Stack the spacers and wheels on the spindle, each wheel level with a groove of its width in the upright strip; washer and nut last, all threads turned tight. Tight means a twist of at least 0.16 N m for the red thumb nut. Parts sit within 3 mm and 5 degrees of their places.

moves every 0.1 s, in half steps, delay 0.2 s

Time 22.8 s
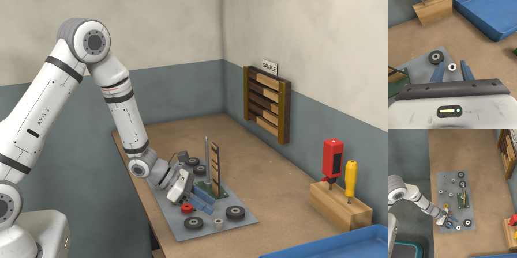C521 R507659505580559490487500401040e436535490

hold
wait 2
R512516499
R522532497
R526544498
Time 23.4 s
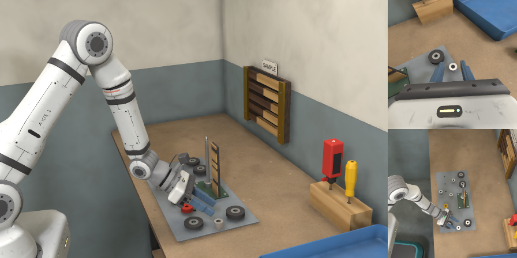C521 R507660505580559490487500401040e437537491

R518542497
R508534499
R504524500
R502512500
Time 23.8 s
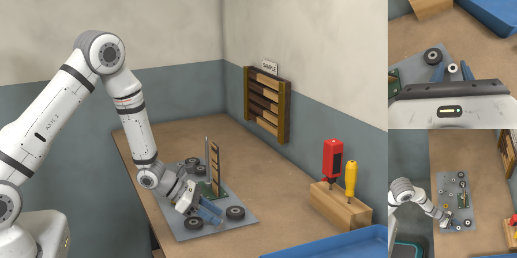C521 R511668505580559490487500401040e443543493

R500504500
hold
hold
hold
R498500500500500500460
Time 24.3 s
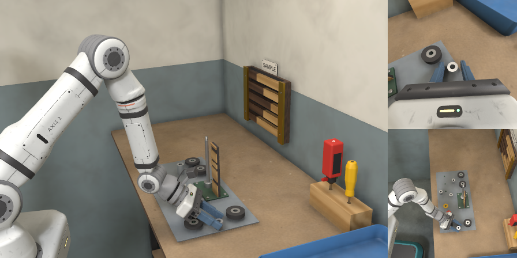C521 R512671505580559490487500401040e445546494

hold
R500500500
hold
hold
hold
